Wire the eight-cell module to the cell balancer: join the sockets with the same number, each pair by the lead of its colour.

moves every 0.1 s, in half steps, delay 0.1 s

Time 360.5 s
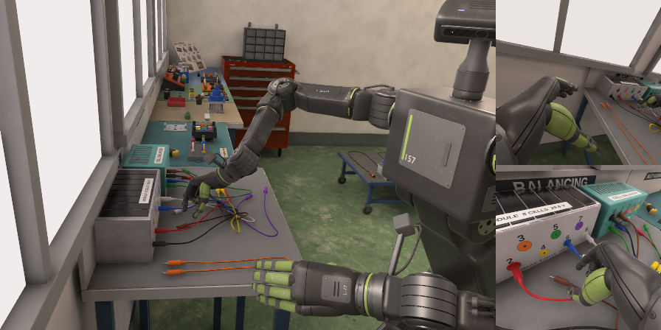C521 R465636511466589470433500575020t515523624i515572625m506543574r490540566l479539559e531560567 L523600393469553579595524521096t515512623i521394624m504394625r487393622l472396602e634600359

hold
R497504495t501504499i501495499
R490510487t502521495i503478494m500500498r500500498l500500498
R489520482t501507499i501492499m500500499r500500499l500500499
R487526484500502500500t502523492i503478492m500500498r500500498l500500498
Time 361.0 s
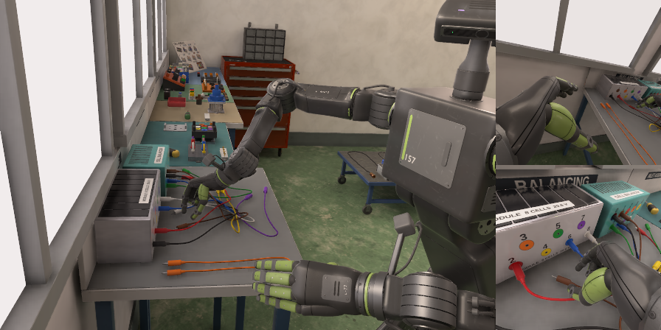C521 R464637510466589470433500575010t516529623i516564624m506543574r490540566l479539559e530561565 L523600393469553579595524521096t515512623i521394624m504394625r487393622l472396602e634600359

R494526492t499499501i499502501m500500501r500500501l500500501
R500518497t498490503i498511503
R503510503m500500502
hold
